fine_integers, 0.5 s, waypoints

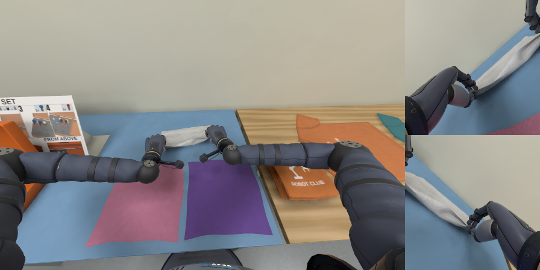R 596 -64 33, 55 11 -83, 79 25 56, 0, tips 15 43 122, 23 57 124, 7 57 124, -10 43 56, -22 42 51. L 553 165 34, 55 10 -83, -83 2 -56, 0, tips 16 -42 122, 23 -56 124, 6 -56 124, -10 -42 56, -22 -42 51. Base. Head -3 46. Camera 131 -4 531, 70 -4 -72, -5 -100 0
59649,-6420,3295,15941,21448,6125,0,1549,4265,12215,2326,5704,12439,668,5702,12380,-1015,4307,5569,-2180,4199,5111,55259,16455,3356,-18607,18327,-4593,0,1585,-4223,12216,2272,-5578,12447,597,-5620,12383,-1043,-4247,5613,-2190,-4180,5128,0,0,0,-510,8001

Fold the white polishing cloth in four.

58943,-6564,2757,15827,21323,6230,0,1622,5022,11929,2237,5211,12255,618,5399,12287,-1027,4331,5529,-2130,4183,5149,54542,16377,2778,-18551,18262,-4618,0,1675,-5002,11929,2208,-5177,12306,546,-5286,12285,-1064,-4270,5588,-2147,-4179,5123,-13,0,1,-506,8002
